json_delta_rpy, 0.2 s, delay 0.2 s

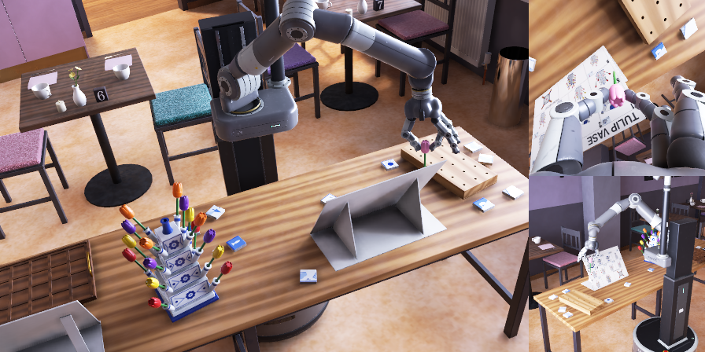R 381 544 272, 12 8 -99, 45 88 13, 21, tips 0 -24 176, 30 97 176, 0 21 178, -30 95 177. Base. Camera 1730 -144 1296, -79 9 -60, 19 98 -10

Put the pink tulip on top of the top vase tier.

{"arm": {"position": {"x": 6.9, "y": -44.2, "z": 15.1}, "grip": 0.04}}
